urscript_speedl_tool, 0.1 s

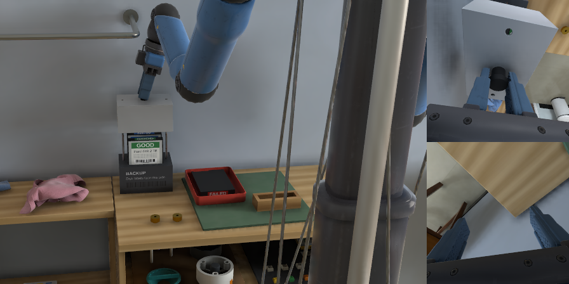R 461 608 1729, -1 99 10, -93 -4 37, 94. L -184 521 1677, -28 96 -5, 16 0 -99, 27. Base. Camera 813, 1 37 93, 100 -3 0

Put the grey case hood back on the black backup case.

speedl(in_tool([0.000, 0.000, 0.000, 0.00, 0.00, 0.00]), a=5) # right
rq_move(0) # right
speedl(in_tool([0.022, 0.005, 0.073, 0.00, 0.00, 0.00]), a=5) # left
rq_move(227) # left
set_base([0.000, 0.000, 0.00])
